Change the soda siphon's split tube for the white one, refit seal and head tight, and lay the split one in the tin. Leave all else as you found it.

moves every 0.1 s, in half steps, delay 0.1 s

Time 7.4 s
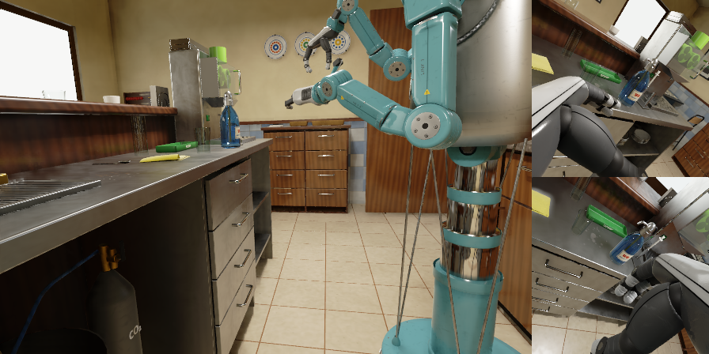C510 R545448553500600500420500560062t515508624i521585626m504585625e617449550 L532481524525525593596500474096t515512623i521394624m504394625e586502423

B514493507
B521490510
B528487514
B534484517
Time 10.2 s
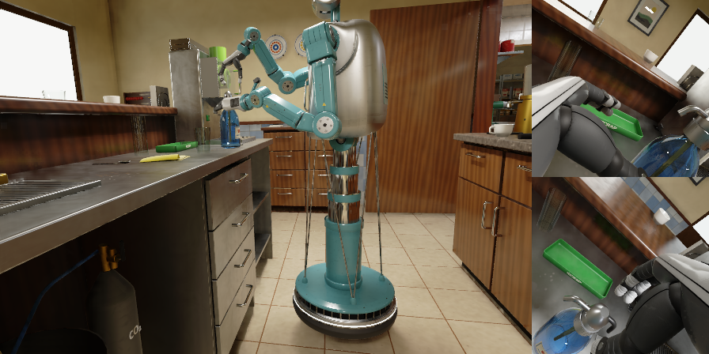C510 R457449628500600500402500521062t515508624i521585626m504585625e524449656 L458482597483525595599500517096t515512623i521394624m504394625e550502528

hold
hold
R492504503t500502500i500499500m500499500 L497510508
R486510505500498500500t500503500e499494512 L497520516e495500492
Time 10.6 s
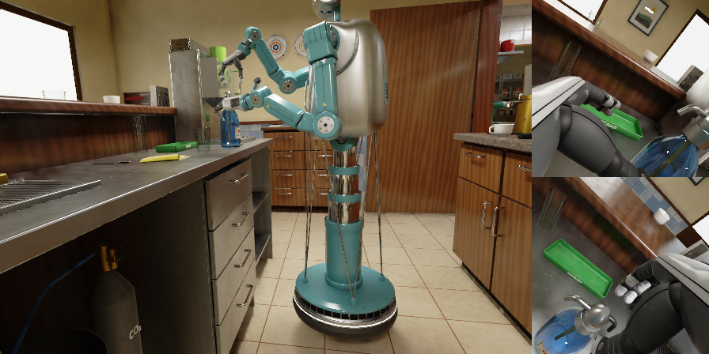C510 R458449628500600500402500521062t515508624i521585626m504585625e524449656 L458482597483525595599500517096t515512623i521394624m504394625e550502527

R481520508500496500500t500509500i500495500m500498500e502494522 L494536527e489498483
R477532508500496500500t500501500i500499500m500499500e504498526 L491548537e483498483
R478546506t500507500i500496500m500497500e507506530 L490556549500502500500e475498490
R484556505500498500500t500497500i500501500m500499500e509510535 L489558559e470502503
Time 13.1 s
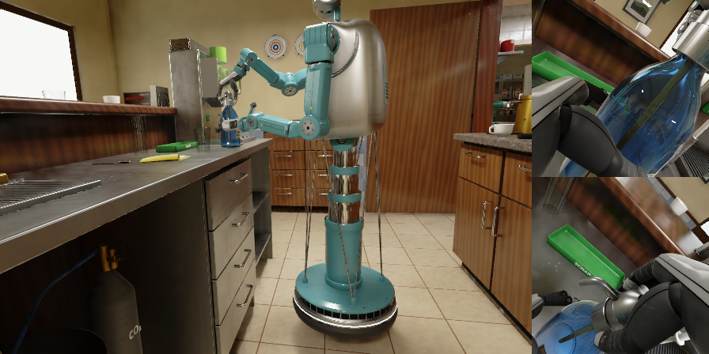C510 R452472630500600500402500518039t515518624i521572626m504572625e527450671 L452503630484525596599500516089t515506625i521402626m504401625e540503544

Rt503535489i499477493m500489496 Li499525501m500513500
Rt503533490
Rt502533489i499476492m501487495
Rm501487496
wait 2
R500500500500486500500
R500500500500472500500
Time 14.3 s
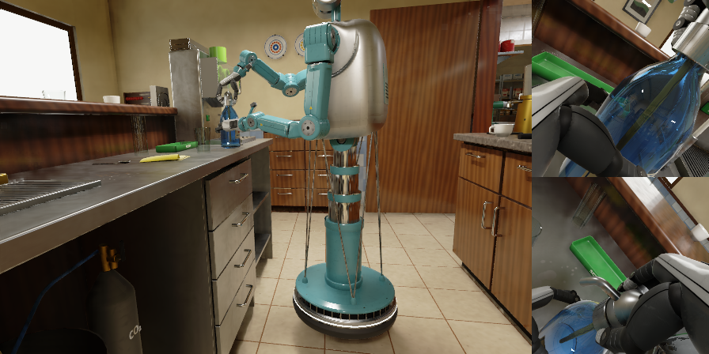C510 R452472630500600500401500488036t516520624i521571625m504571625e529451675 L452503630484525596599500516089t515506625i521402625m504401625e540503544

R500500502498450500500
R500498502498464500500t501526493i500482495m500491497
R500498500500480500500t500509499i500494499m500497499
Rt500499500i500501500m500501500
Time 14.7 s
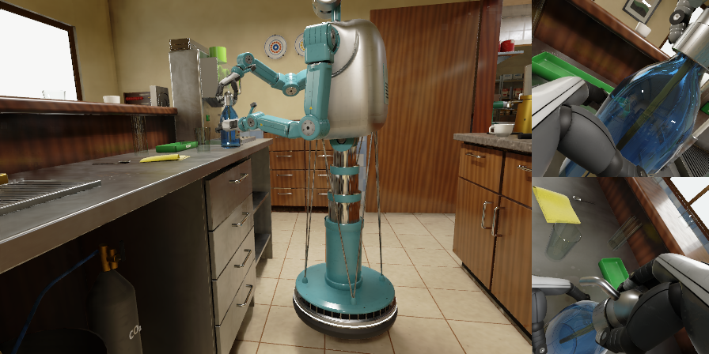C510 R452472630500600500412500453036t516520624i521571625m504571625e530450677 L452503630484525596599500516089t515506625i521402625m504401625e540503544

R500500500t500499500
Rt500499500i500502500m500502500
Rt500498500i500502500m500502500
Rt500495500i500505500m500506500
Rt499496500
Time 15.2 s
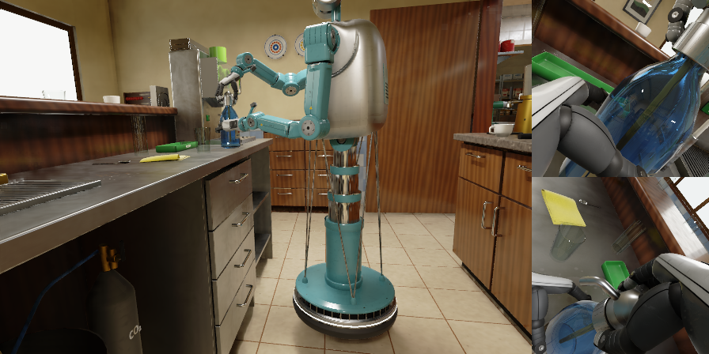C510 R452472630500600500413500450045t516516625i521576626m504575625e530450677 L452503630484525596599500516089t515506625i521402625m504401625e540503544

Rt499499500m500503500
hold
R500498500t500499500i500503500m500503500
R500490500t500493500i500508500m500508500
R500482500t500487500i500513500m500513500
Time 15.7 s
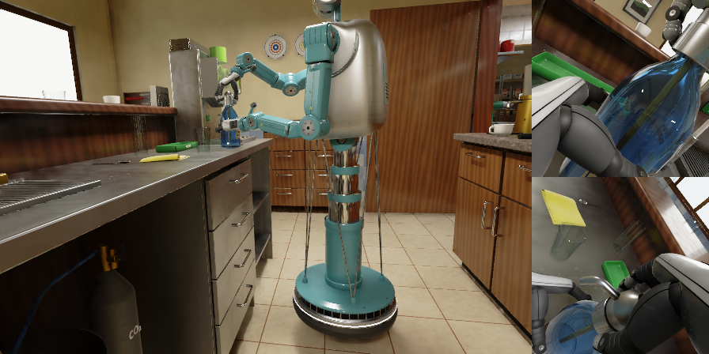C510 R452471630500600500413500450052t515513625i521580626m504580625e530450677 L452503630484525596599500516089t515506625i521402625m504401625e540503544

R502476496t500487500i500512500m500513500
R505476492i500508500
R525480482500506500500
R546484474500510500500
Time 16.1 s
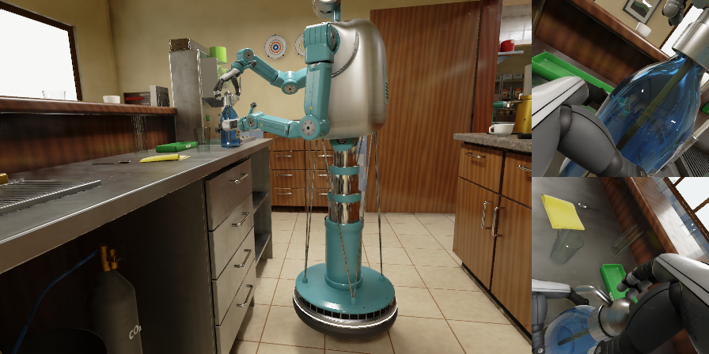C510 R453466629500600500413500451079t515500625i521594626m504594626e529448677 L452503630484525596599500516089t515506625i521402625m504401625e540503544

R568492474500512500500
R581498481500514500500e520522528
R581500507500514498500e527520540
R571502534500514498500e535506555
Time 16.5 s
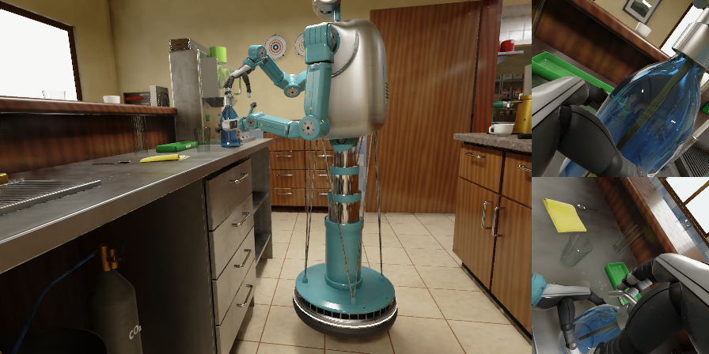C510 R468465625499600500409499459081t515499625i521594626m504596625e532451681 L452503630484525596599500516089t515506625i521402625m504401625e540503544

R547500560500514498500m501497500e540494565
R520500573500512498500m500496500e537490557
R486498573500512498500
R457498562500514498500m499497500
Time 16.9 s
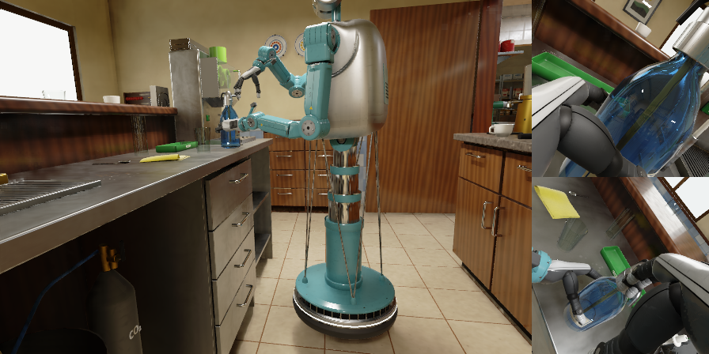C510 R475465639500600500405500469080t515499625i521594626m505594625e541451695 L452503630484525595599500516089t515506625i521402625m504401625e540503544

R435500538500514498500
R422502509500514500500
R422502475502514500500m500502500 Lt501463500
R433502445502514500500
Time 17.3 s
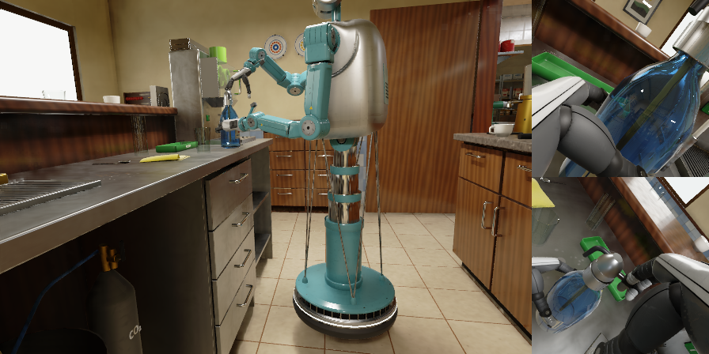C510 R462465643500600499402500478078t515499625i521593626m504592625e537449692 L452503630484525595599500516089t515506625i521402625m504401625e540503544

R459500423500514502500m500502500
R488500411500512502500i500503499
R523498414500512502500i501503499
R550498426500512502500i501502499
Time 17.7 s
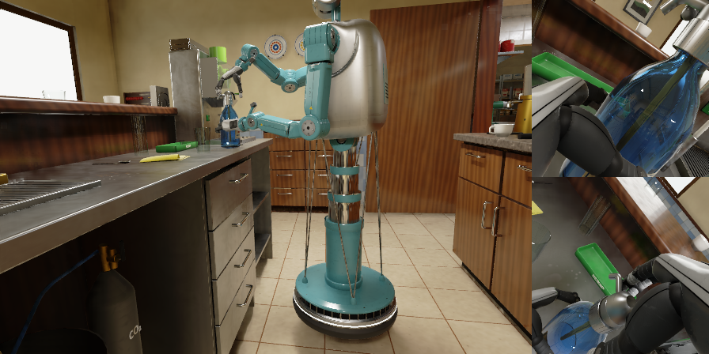C510 R455465628501600500401501488080t515499625i520594625m504594625e529445678 L452503630484525595599500516089t515506624i521402625m504401625e541503544

R572498454500512500500e502506502
R581498485500514500500i501499500e511492531
R576498520500514500500e519478557
R562498545500512498500i500499501e526468568
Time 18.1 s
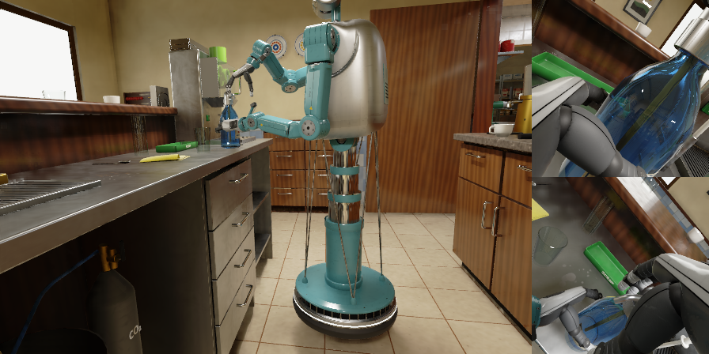C510 R472464621499600500400499499082t515499625i521596625m504597625e530445681 L452503630484525596599500516089t515506624i521402625m504401625e541503544

R536500565500512498500i500499501m500497500e532470568
R506500574500514498500m500497500e531482556
R472500571500514498500m499497500
R444502555500514498500
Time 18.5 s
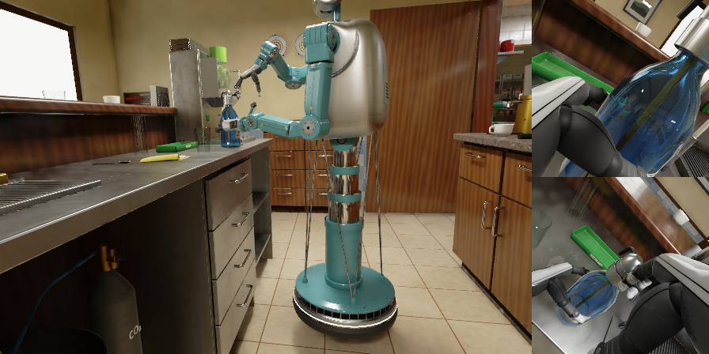C510 R474464635500600500400500509080t515499625i521595626m505593625e535440692 L452503630484525595599500516089t515506624i521402625m504401625e540503544

R424500527500514498500m499500500
R417500495500514500500
R424500460500512502500m500502500 Lt500464501i500525502
R440500435500512502500i500502499m500502500
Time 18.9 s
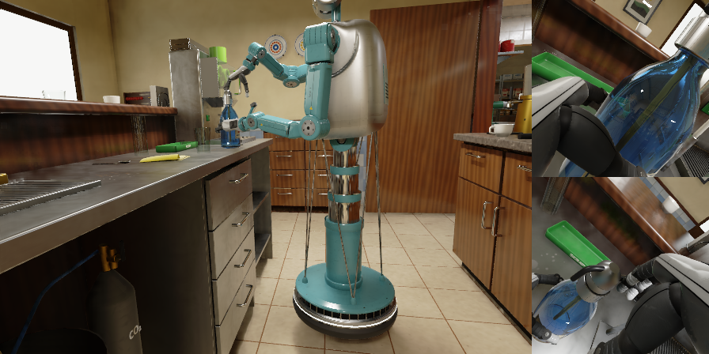C510 R460464637501600499402501518078t515499625i521592626m504593625e532439687 L452503630484525595599500516089t515506624i521402625m504401625e540503544

R469500418500512500500e463478421
R499500412500514500500i501502499e472464436
R533498419500514502500i501501500e485454463
R557498437500512502500e493448485
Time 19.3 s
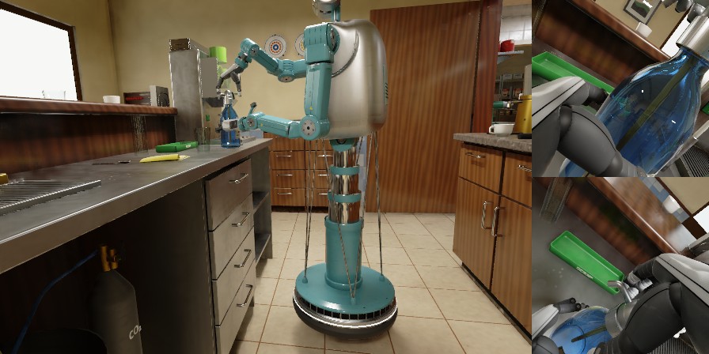C510 R455464620501600499404501528081t515499625i521596625m504594625e524434671 L452503630484525596599500517089t515506624i521402626m504402625e541503544

R574498468500512502500e503448510
R580500499500512500500i500499500e508466525
R569498532500514498500i500499500m500497500e516486545
R551500556500514498500e521488552
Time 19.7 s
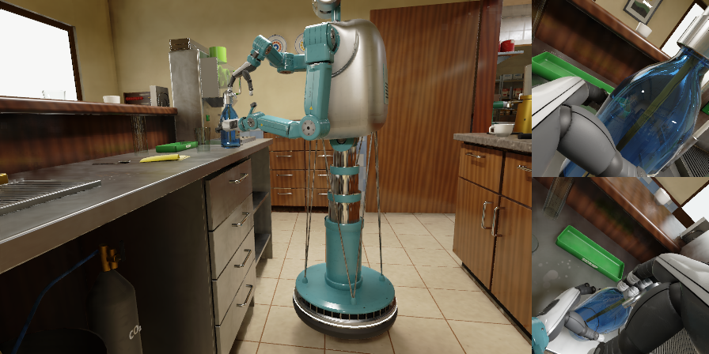C510 R471464616499600500407499536082t515499625i521595625m504597625e524424672 L452503630484525596599500517089t515506624i521402626m504402625e541503544

R518500571500514498500m500497500e525478554
R488500575500514498500m500498500e524484548
R457500566500514498500e512494523
R434500546500514498500m499500500e497498494
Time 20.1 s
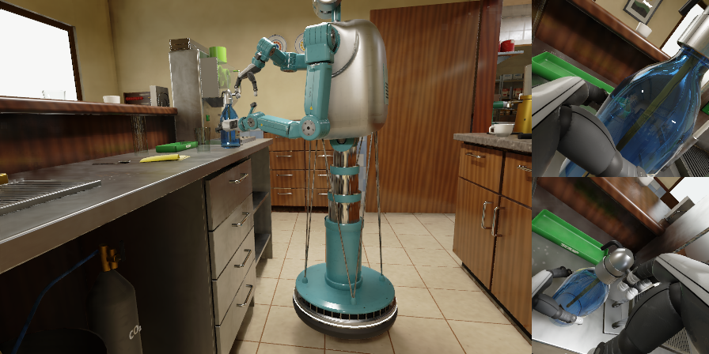C510 R471464631500600499412500547079t515499625i521595625m505592625e529421684 L452503630484525595599500517089t515506624i521402626m504402625e541503544

R419500513502512500500m499501500
R416500483502512500500m500502500
R428500452500514500500
R446500430500514502500i501503500
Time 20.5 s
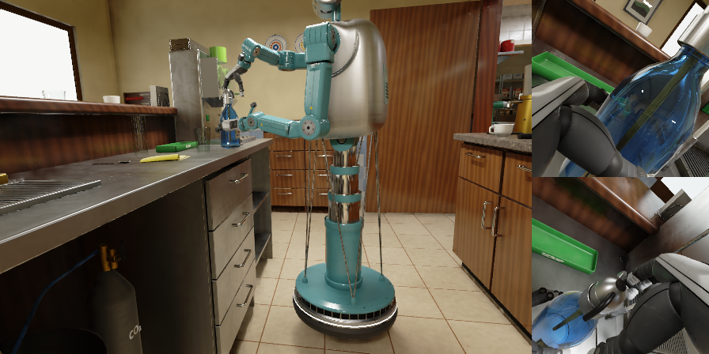C510 R455464630501600500417501556079t515499625i520593625m504594625e524421671 L452503630484525595599500517089t515506624i521402626m504402625e541503544

R474500426500512502500
R495496438500510502500t500502500i501499500m500497500
R499480470500506502500t500504500i500499500m500495500
R498464500t500504500m500495500e506466497
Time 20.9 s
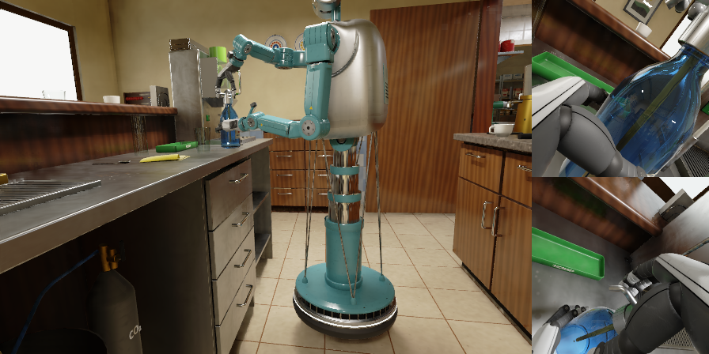C510 R451463618501600500421501562079t515500625i521596625m504592625e521421658 L452503630484525595599500517089t515506624i521402626m504402625e541503544

R504452528t500504500m499500500e508450523
R512446545t500504500m500501500
R516460547t499504500m500502500
R518476541t499501500i500499500m501500500
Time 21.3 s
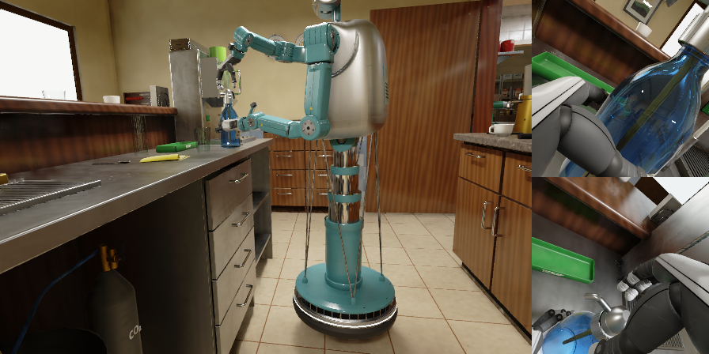C510 R453453624500600500421500562073t516505625i521595625m504591625e523413661 L452503630484525595599500517089t515506624i521402626m504402625e541503544

R512490523t500507500i500493501m500496500
Rt500501500i500497500m500498500
Rt500501500i500495500m500495500
Ri500496500
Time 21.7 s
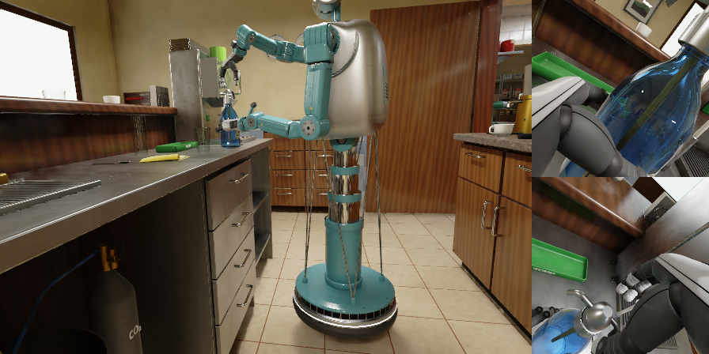C510 R455451628500600500421500562066t515508625i521590625m504588625e524411667 L452503630484525596599500517089t515506624i521402626m504402625e541503544

Ri500495500m500497500
Rt500509499i500495500m500498499
R494506503t500501500i500499500m500498500
R491514507t500502500i500498500
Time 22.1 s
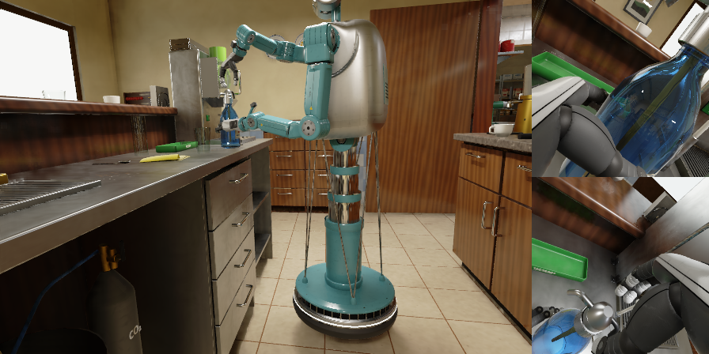C510 R454451629500600500421500562058t515512624i521585625m504585625e524411667 L452503630484525595599500517089t515506624i521402626m504402625e541503544

R489528509500502500500t501511499i500490499m500494500
R489540509t500499500i500498500m500498500
R490552505t500498500
R492556505
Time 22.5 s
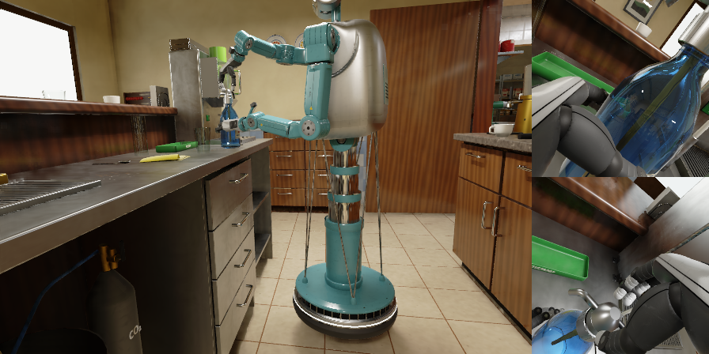C510 R452458630500600500422500563050t515516624i521580625m504581625e523415667 L452503630484525595599500517089t515506624i521402626m504402625e541503544

R496552502i500501500e498522504 Lt502464501i499525501
R498542502t500499500
R500526500
R500516500
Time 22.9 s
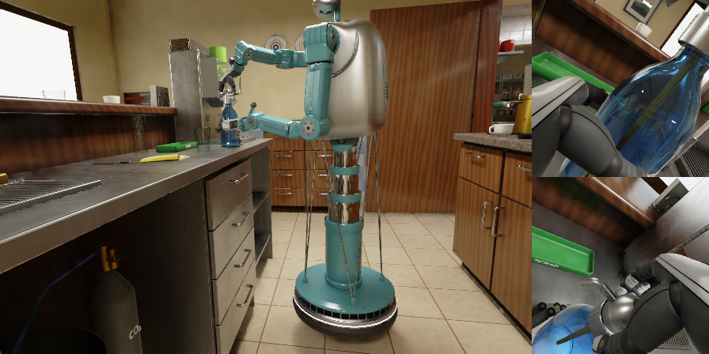C510 R451468631500600500422500563055t515512624i521582625m504582625e523420667 L452503630484525595599500517089t515506624i521402626m504402625e541503544

hold
hold
Rt500503500i500497500m500497500
Rt500505500i500495500m500495500
hold
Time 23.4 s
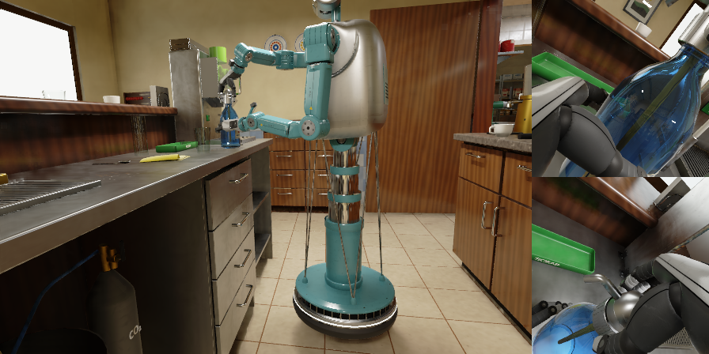C510 R451469631500600500422500563054t515512624i521582625m504581625e523421667 L452503630484525596599500516089t515506624i521402626m504402625e540503544

Rt500504500i500495500m500495500
Rt500504500i500495500m500495500
Rt500504500i500495500m500495500
Rt500499500i500495500m500495500
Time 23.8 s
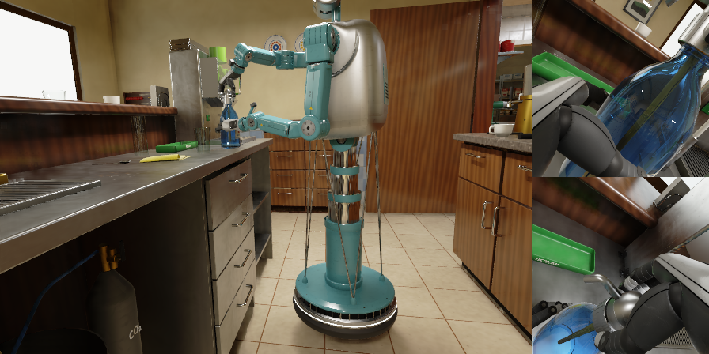C510 R451469631500600500422500563043t515517624i521575625m504575625e523421667 L452503630484525596599500516089t515506624i521402626m504402625e540503544

R500500500i500495500m500495500
Rt500507499i500496499m500499499
Rt501522496i500489497m500496498
Rt503533491i500482495m500492497
Rt503534490i499479494m500490497
